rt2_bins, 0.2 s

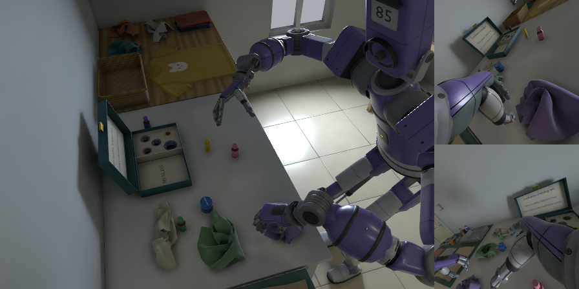R 500 -184 221, 0 86 -50, 100 0 0, 96, tips 15 -12 123, 21 106 124, 4 106 125, -13 107 122. L 491 164 68, 0 0 -100, -74 68 0, 30, tips 15 -24 125, 21 -69 126, 4 -70 125, -12 -70 122. Base. Camera 745 625 971, -14 -68 -72, -97 26 -5

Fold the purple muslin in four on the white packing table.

0 128 128 128 128 128 128 0 128 128 128 128 128 128 128 128 128 128 128 128 127 128 124 128 128 128 186 128 126 127 128 129 127 128 128 128 128 128 128 128 128 128
